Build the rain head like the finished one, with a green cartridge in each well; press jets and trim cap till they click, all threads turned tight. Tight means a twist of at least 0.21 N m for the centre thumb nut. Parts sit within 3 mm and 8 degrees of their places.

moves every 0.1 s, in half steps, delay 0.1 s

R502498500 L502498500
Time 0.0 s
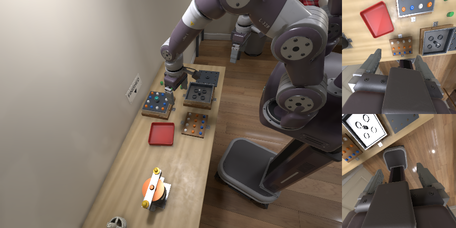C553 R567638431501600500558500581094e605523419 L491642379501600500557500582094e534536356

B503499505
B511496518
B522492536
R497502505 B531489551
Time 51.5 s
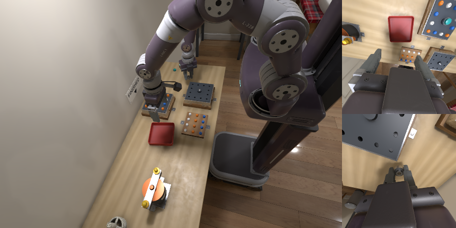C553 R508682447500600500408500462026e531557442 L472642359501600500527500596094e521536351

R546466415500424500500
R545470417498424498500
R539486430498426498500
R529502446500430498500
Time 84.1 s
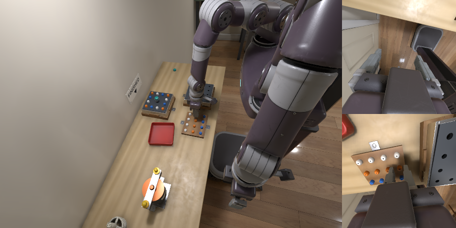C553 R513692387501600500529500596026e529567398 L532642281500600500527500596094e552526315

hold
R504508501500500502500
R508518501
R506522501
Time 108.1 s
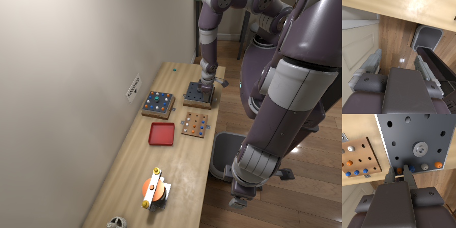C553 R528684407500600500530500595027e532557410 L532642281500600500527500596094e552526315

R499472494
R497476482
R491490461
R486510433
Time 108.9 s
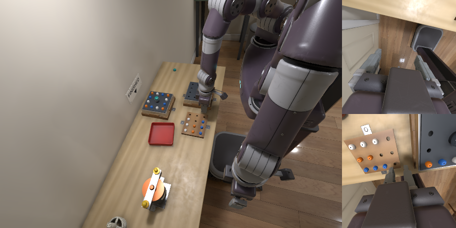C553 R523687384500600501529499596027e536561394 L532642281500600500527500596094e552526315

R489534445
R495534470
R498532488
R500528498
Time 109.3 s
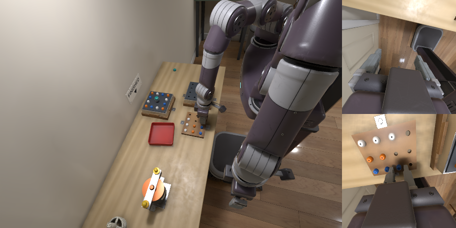C553 R521694376501600501529499596027e536570389 L532642281500600500527500596094e552526315

R500518502
R500508502
hold
hold
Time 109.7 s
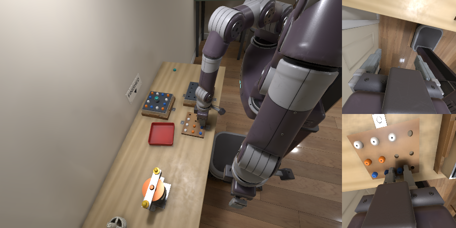C553 R521697376500600500529500596027e536572388 L532642281500600500527500596094e552526315

R502498502500500500473
hold
hold
hold
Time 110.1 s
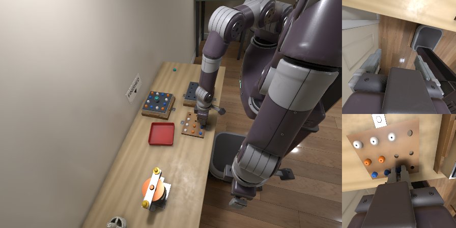C553 R521697376500600501529499596014e536572388 L532642281500600500527500596094e552526315

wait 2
R500482502
R502464510
R506452537
R510446567
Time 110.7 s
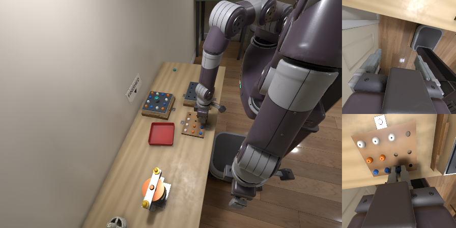C553 R521691379500600500529500596014e536566391 L532642281500600500527500596094e552526315

R512450591
R514458603500502500500
R515464609e482456570 Le500500500
R514466607
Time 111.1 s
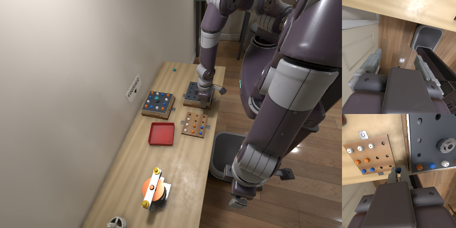C553 R524681400499600500530501595014e534554406 L532642282500600500527500596094e552526315

R514466607
R514468607
R512472607
R509482600502502500500
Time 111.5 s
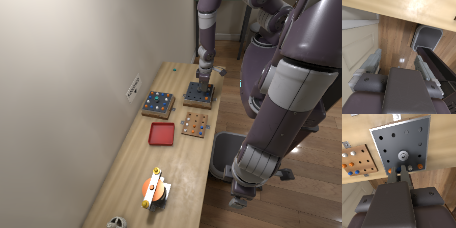C553 R527675423500600499530501595014e533548425 L532642281500600500527500596094e552526314

R507510576
R505536550
R500540524
R499530508
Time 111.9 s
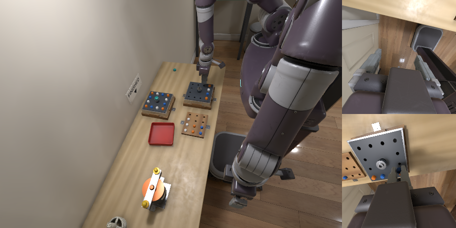C553 R528680434500600500531500595014e530553435 L532642282500600500527500596094e552526314

R502514502
R504504501
hold
hold
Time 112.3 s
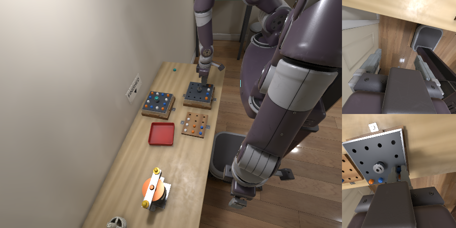C553 R528682434500600500531500595014e529555435 L532642281500600500527500596094e552526314

hold
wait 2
R500504502
R500510500
R500514500
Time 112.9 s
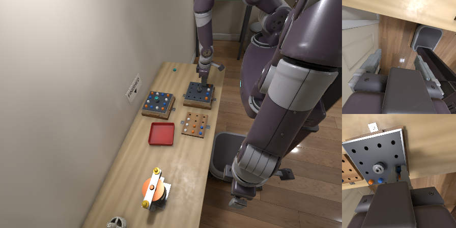C553 R528683434500600500531500595014e528556435 L532642281500600500527500596094e552526314

R500512502
R502506502
hold
hold
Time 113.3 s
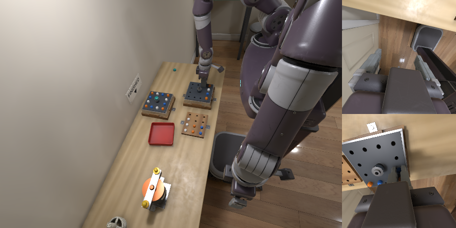C553 R528685434500600500531500595014e528558435 L532642281500600500527500596094e552526314

R502500502500500500513
hold
hold
hold
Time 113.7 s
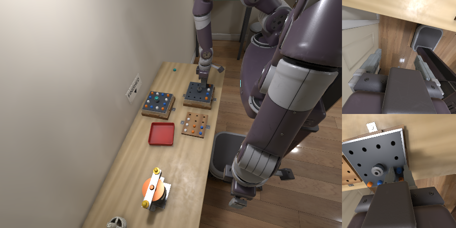C553 R528685434500600500531500595027e527558435 L532642281500600500527500596094e552526314

R502490502
R502474502
R500462498
R499454494
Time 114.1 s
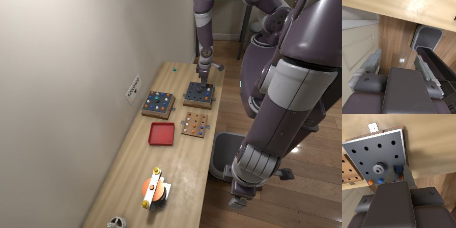C553 R528680434500600500531500595027e530553435 L532642281500600500527500596094e552526314

R490460477
R475478450
R462498423
R456512410
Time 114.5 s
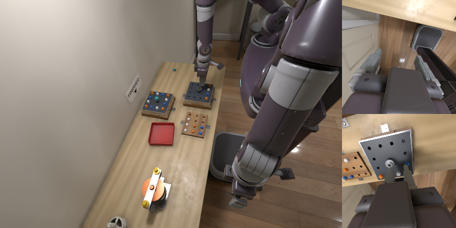C553 R523676424500600500531500595027e532549426 L532642282500600499527501596094e552526315

R454518409500498500500
R451520407
R455522406
R455522406
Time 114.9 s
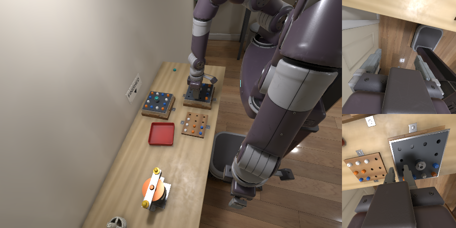C553 R513680404500600501530499595027e531555411 L532642281500600499527501596094e552526315

R455526406
R456534410
R465546427498498500500
R476558453
